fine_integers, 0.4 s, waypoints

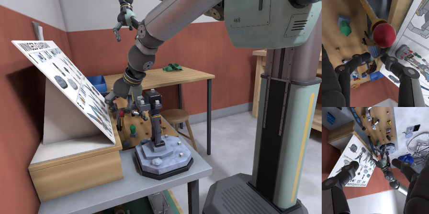R 519 -350 346, 17 56 -81, -95 31 1, 65, tips 0 -43 145, 23 101 131, 0 40 147, -23 101 131. L 645 -39 107, 32 -53 -79, 92 -3 39, 18, tips 0 19 145, 23 -98 133, 0 -17 147, -23 -102 130. Base. Camera 706 629 345, -29 -89 -34, -94 34 -8
51939,-35011,34602,-15141,21059,5089,6511,0,-4262,14512,2303,10096,13071,0,4019,14652,-2303,10096,13071,64456,-3930,10738,18802,16217,-1490,1829,0,1892,14493,2303,-9830,13298,0,-1708,14679,-2303,-10154,13002,0,0,0

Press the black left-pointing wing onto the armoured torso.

51943,-35028,34592,-15139,21058,5091,6461,0,-4217,14510,2303,10303,12930,0,3999,14635,-2303,10303,12930,64469,-3961,10707,18800,16216,-1496,1298,0,1536,14492,2303,-10266,12875,0,-1358,14680,-2303,-10264,12890,-1,0,2
